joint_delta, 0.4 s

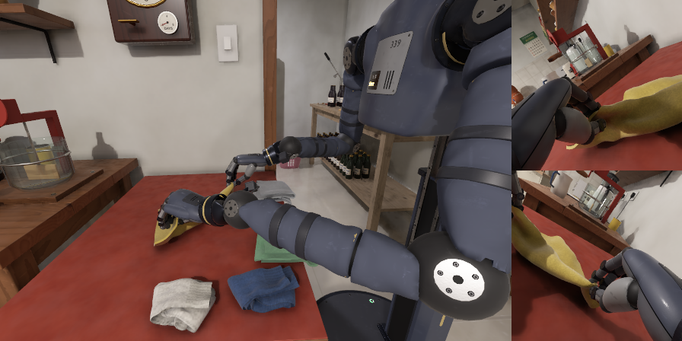R joints -10 24 -27 120 -28 -46 57, 483 -161 851, 51 8 -86, 86 -9 50, 0, tips 15 48 122, 22 60 126, 4 50 123, -12 50 122, -28 52 110. L joints 20 22 -41 90 1 -18 35, 610 43 849, 52 -34 -78, -72 32 -62, 0, tips 16 -42 123, 20 -56 126, 4 -54 124, -13 -49 122, -28 -52 110. Torso joints 734. Base. Camera 417 548 1161, -1 -94 -35, -100 2 -3

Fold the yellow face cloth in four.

R458496506511466520515500t502512494i498485495m500499500r500501500l500501500 L458498516524477503497500t502483492i500513495m500503498r500500500l500500500 B500500500
